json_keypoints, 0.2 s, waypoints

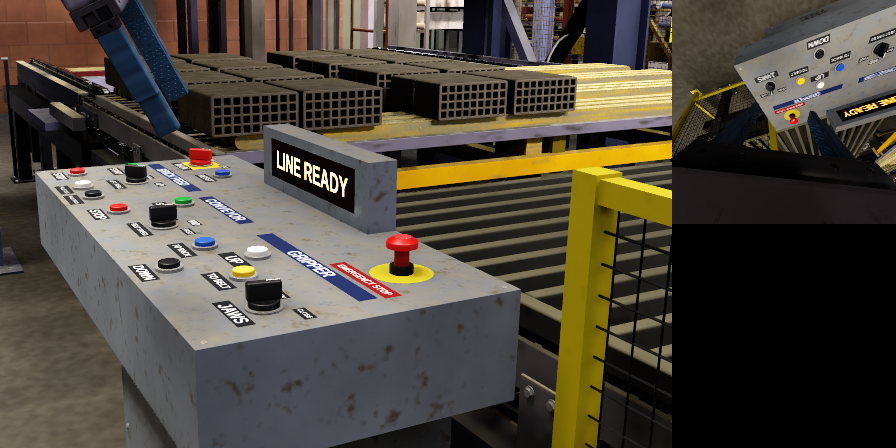R 436 -200 1186, 36 -32 -88, 90 36 24, 91. Camera -408 -657 1309, 92 29 -26, 30 -95 0
{"arm": {"points": [393.1, -161.9, 1291.9, 385.8, -219.8, 1173.3, 486.0, -180.1, 1199.6]}}

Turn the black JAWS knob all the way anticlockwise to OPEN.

{"arm": {"points": [400.1, -174.7, 1271.5, 391.7, -210.0, 1146.5, 485.8, -216.2, 1182.7]}}
